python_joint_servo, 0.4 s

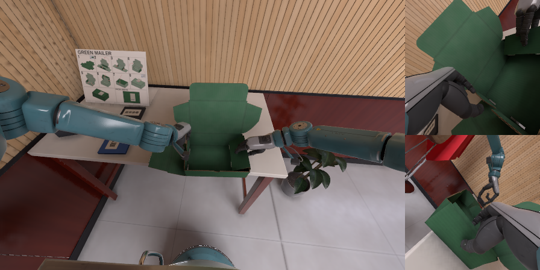R joints 82 44 -110 77 -16 40 63, 507 -147 841, 17 37 -91, -7 93 36, 23, tips 15 21 124, 15 73 125, 6 44 70. L joints 99 33 -119 114 27 -57 91, 510 92 892, 15 1 -99, -94 32 -14, 19, tips 15 -22 124, 15 -70 125, 7 -44 74. Torso joints 305. Base. Head 3 49. Camera 147 4 1358, 66 3 -75, 5 -100 0
right.servo_j([1.437, 0.773, -1.923, 1.347, -0.276, 0.702, 1.103])
right.gripper.move(0.023)
right.move_thumb(0.015, 0.021, 0.124)
right.move_index(0.015, 0.073, 0.125)
right.move_middle(0.006, 0.044, 0.070)
left.servo_j([1.722, 0.574, -2.069, 1.997, 0.473, -0.998, 1.580])
left.gripper.move(0.019)
left.move_thumb(0.015, -0.022, 0.124)
left.move_index(0.015, -0.070, 0.125)
left.move_middle(0.007, -0.044, 0.074)
torso.move(0.305)
base.move(0.000, 0.000, 0.000)
head.move(0.050, 0.851)

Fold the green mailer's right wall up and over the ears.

right.servo_j([1.437, 0.773, -1.923, 1.346, -0.277, 0.701, 1.104])
right.gripper.move(0.021)
right.move_thumb(0.015, 0.022, 0.124)
right.move_index(0.015, 0.071, 0.126)
left.servo_j([1.732, 0.647, -2.131, 2.003, 0.253, -0.769, 1.456])
left.gripper.move(0.014)
left.move_thumb(0.015, -0.025, 0.125)
left.move_middle(0.006, -0.044, 0.074)
head.move(0.049, 0.850)
